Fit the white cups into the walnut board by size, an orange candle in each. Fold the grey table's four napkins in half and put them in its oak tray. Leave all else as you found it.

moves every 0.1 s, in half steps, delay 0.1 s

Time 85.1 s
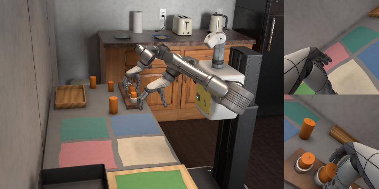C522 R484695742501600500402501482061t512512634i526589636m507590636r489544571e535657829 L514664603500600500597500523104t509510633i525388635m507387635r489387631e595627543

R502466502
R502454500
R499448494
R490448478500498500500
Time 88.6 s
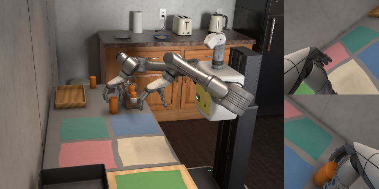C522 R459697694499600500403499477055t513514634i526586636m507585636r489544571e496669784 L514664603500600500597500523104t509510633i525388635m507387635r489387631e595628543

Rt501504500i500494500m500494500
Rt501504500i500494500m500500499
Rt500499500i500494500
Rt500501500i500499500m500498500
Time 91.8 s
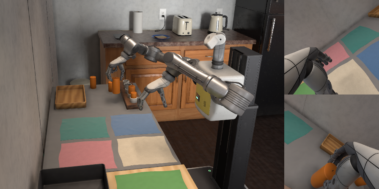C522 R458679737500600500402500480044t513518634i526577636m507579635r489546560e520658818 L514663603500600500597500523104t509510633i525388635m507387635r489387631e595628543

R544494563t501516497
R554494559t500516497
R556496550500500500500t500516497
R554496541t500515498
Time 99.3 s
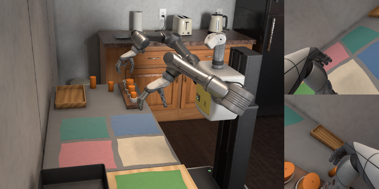C522 R472676767497600502401497485058t513514634i525587636m507588635r489543571e556636835 L514663603500600500597500523104t509510633i525388635m507387635r489387631e595628543

R440500540500508500500
R441498542500508500500
R439498542500508500500
R440504540500508498500
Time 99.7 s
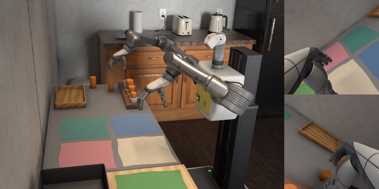C522 R457676777499600501400499491057t513515634i525587636m507588635r489543571e548645834 L514663603500600500597500523104t509510633i525388635m507387635r489387631e595628543

R444514537500508500500
R460538526500506500500
R477560517500504502500
R491572508
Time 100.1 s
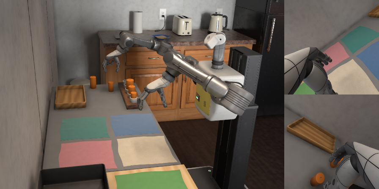C522 R446682783500600500400500496057t513515634i525587636m507588635r489543571e541652832 L514664603500600500597500523104t509510633i525388635m507387635r489387631e595628543

R500572502
R504564499
R504554497
R502544498
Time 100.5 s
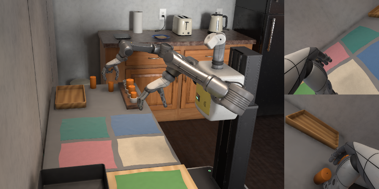C522 R445696784500600500400500496057t513515634i525587636m507588635r489543571e542656833 L514663603500600500597500523104t509510633i525388635m507387635r489387631e595628543

R502536500
R502524500
R502516500
R502506500
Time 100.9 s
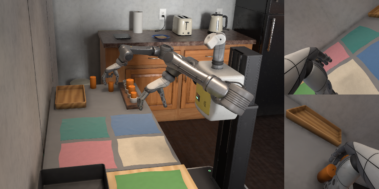C522 R445704784499600500400499496057t513515634i525587636m507588635r489543571e543659833 L514663603500600500597500523104t509510633i525388635m507387635r489387631e595628543

hold
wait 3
Rt501503500i500497500m500496500
Rt501505500i500495500m500495500
Ri500495500m500495500
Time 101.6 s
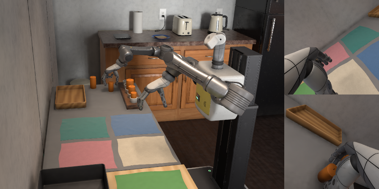C522 R445704784499600500400499496056t513515634i525587636m507587635r489543571e543659834 L514663603500600500597500523104t509510633i525388635m507387635r489387631e595628543

Rt501504500i500495500m500495500
Rt501504500i500495500m500495500
Ri500495500m500495500
Rt501504500i500495500m500495500
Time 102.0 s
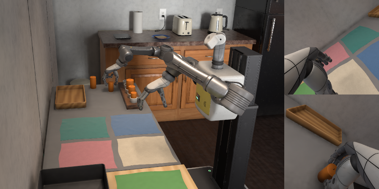C522 R445704784499600500400499496043t514521634i525580636m506580635r489543571e543659834 L514663603500600500597500523104t509510633i525388635m507387635r489387631e595628543

Rt501504500i500494500m500495500
Ri500494500m500495500
Rt501504500i500494500m500495500
Rt500499500i500499500m500499500
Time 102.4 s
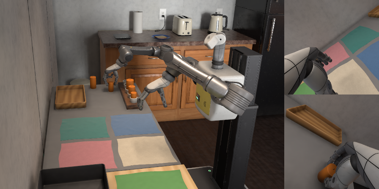C522 R445704784499600500400499496033t514525634i525573636m506574636r489543571e543659834 L514663603500600500597500523104t509510633i525388635m507387635r489387631e595628543

Rt500507499i500497499m500498499r500501499
Rt501514497i499495498m500495498r500500497
Rt502519496i499492498m500493497r500500497
Rt501517496i499492498m500492497r500500497
Rt501517496i499491498m500491497r500500497
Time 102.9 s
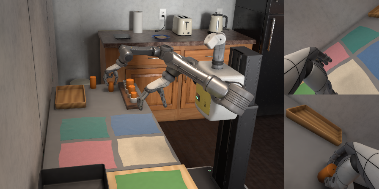C522 R445704784499600500400499496030t515526634i526572635m507573635r489543569e543659834 L514663603500600500597500523104t509510633i525388635m507387635r489387631e595628543

Rt501517496r500500497
Rt501517496r500500497
Rt501517496r500501497
R502494500t501517496r500501497
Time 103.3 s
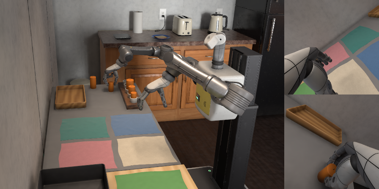C522 R445704784499600500400499496030t515526634i526571635m507572635r489543565e543659834 L514663603500600500597500523104t509510633i525388635m507387635r489387631e595628543

R502484500t501517496r500501497
R502470500t501517495r500501498
R504456499t501518495
R504442499t501517496r500502499
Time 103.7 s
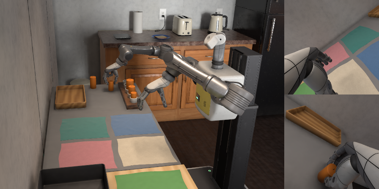C522 R445702784499600500400499496030t515526634i526571636m507572635r489545561e543658833 L514663603500600500597500523104t509510633i525388635m507387635r489387631e595628543

R506428501t501517496
R520430510t501517496e509478502
R541448525500498500500t501517496e539460513
R555472534t501517496
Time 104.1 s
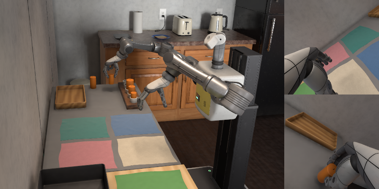C522 R447689785499600500400499496030t515526634i526571636m507573635r489547560e544653833 L514664603500600500597500523104t509510633i525388635m507387635r489387631e595628543

R560486536500496498500t501517496
R559496532500496498500t501517496e580352483
R559500532500496498500t501517496e579316453
R564496535t501517496
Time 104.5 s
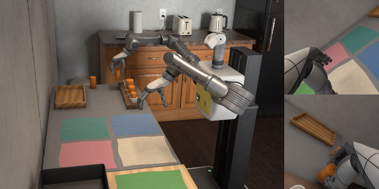C522 R458686792500600500400500494030t515526634i526571636m507573635r489547560e560632835 L514663603500600500597500523104t509510633i525388635m507387635r489387631e595628543

R560494538498498500500t501517496
R551500535t501517496e553482498
R533510522t501517496e528510511
R514516510t501517496
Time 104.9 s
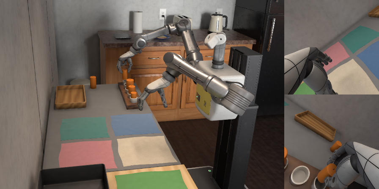C522 R469685798500600500400500492030t515526634i526571636m507573635r489547560e573611827 L514664603500600500597500523104t509510633i525388635m507387635r489387631e595628543

R504512501t501517496
Rt501517496
Rt501517496
Rt502517496
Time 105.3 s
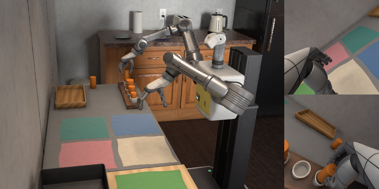C522 R471688800500600500400500492030t515526634i526571636m507573635r489547560e575612829 L514664603500600500597500523104t509510633i525388635m507387635r489387631e595628543

Rt502517496
R500500502500506500500t502517496
R500502502498514502500t502517496
R502502502498514502500t502517496
